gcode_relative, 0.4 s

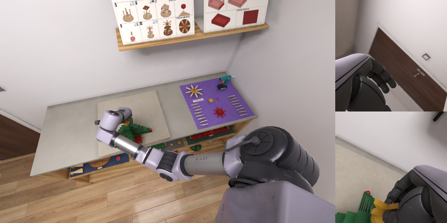R 604 -260 302, 1 1 -100, 48 -88 0, 4, tips 15 38 122, 21 57 124, 5 57 124, -12 42 56, -28 39 51. L 478 295 445, 69 8 -72, -73 12 -68, 42, tips 15 -18 124, 23 -76 125, 5 -75 125, -13 -76 122, -34 -76 109. Base. Head -60 58. Camera 194 -60 994, 27 -46 -84, -87 -50 0

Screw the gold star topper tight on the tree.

T1 G91 G1 X0.1 Y-0.5 Z0.4 A-0.3 B-0.1 C-30.4 S0.0
T1 M100 (thumb) -2.9 -15.7 10.9
T1 M100 (index) 0.8 6.7 3.7
T1 M100 (middle) 0.0 8.5 5.0
T1 M100 (ring) -0.1 1.0 -0.4
T1 M100 (little) -0.2 0.9 0.1
